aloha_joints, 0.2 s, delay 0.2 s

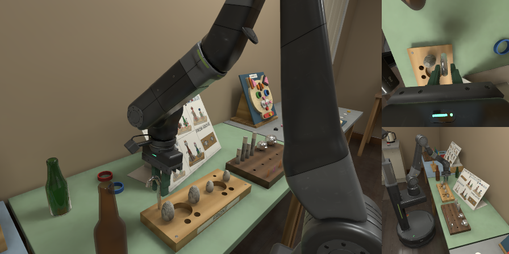R joints -3 29 102 4 49 -78, 467 -34 98, 1 5 -100, 98 -20 0, 25. Torso joints 377. Base. Camera 124 390 483, 48 -80 -35, -85 -53 5
[-0.050, 0.506, 1.776, 0.065, 0.850, -1.366, 0.23, 0.377, 0.000, 0.000, 0.000]

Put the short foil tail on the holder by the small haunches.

[-0.049, 0.483, 1.764, 0.064, 0.884, -1.364, 0.23, 0.377, 0.000, 0.000, 0.000]
